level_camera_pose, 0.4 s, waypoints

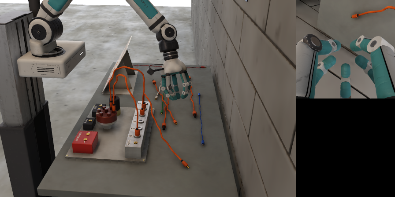R 125 550 1200, 20 91 -37, 59 19 78, 36, tips 0 -26 146, 24 -8 147, 15 21 147, -15 21 146, -25 -8 146. Base. Camera 832, 0 42 91, 100 0 0
R531638550520591463559519578036t500500500i500500500m500500500r500500500l500500500 B500500500

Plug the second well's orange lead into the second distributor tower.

R535652541521591465519531593036
